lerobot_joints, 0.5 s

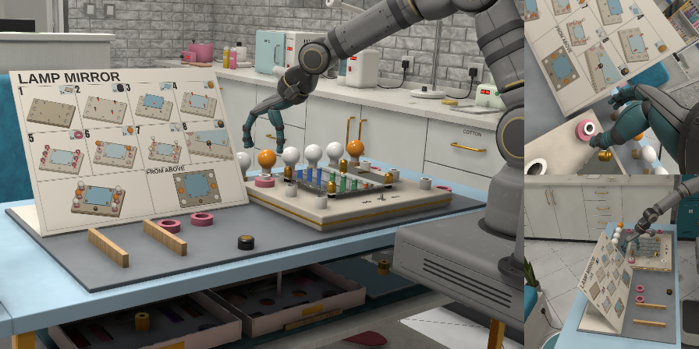R joints -2 24 22 99 -19 22 12, 543 198 967, 1 0 -100, 92 39 1, 62, tips 13 1 105, 20 77 106, 5 76 105. Torso joints 538. Base. Camera -549 951 1234, 80 -55 -24, -56 -83 4
{"j1.pos": -2.3, "j2.pos": 24.1, "j3.pos": 22.0, "j4.pos": 98.7, "j5.pos": -18.7, "j6.pos": 22.2, "j7.pos": 11.8, "grip.pos": 77, "thumb_x.pos": 13.0, "thumb_y.pos": 1.4, "thumb_z.pos": 104.8, "index_x.pos": 19.8, "index_y.pos": 76.6, "index_z.pos": 105.9, "middle_x.pos": 4.9, "middle_y.pos": 75.9, "middle_z.pos": 105.4, "t1.pos": 537.8, "forward.pos": 0.0, "left.pos": 0.0, "turn_left.pos": 0.0}

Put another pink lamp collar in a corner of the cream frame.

{"j1.pos": -8.2, "j2.pos": 25.7, "j3.pos": 33.0, "j4.pos": 88.4, "j5.pos": -20.2, "j6.pos": 33.5, "j7.pos": 8.9, "grip.pos": 78, "thumb_x.pos": 13.1, "thumb_y.pos": 1.1, "thumb_z.pos": 104.8, "index_x.pos": 19.7, "index_y.pos": 77.0, "index_z.pos": 105.8, "middle_x.pos": 4.9, "middle_y.pos": 76.1, "middle_z.pos": 105.3, "t1.pos": 537.4, "forward.pos": 0.2, "left.pos": -0.2, "turn_left.pos": 0.0}
